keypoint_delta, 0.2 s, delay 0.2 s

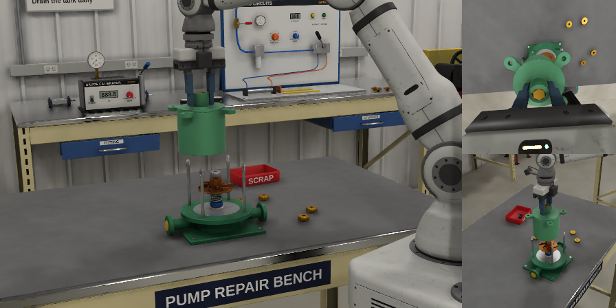R -76 221 1496, 0 100 0, 93 0 36, 38. Camera 544, -1 23 97, 100 2 0

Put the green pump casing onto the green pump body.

R528546522511501504489500496
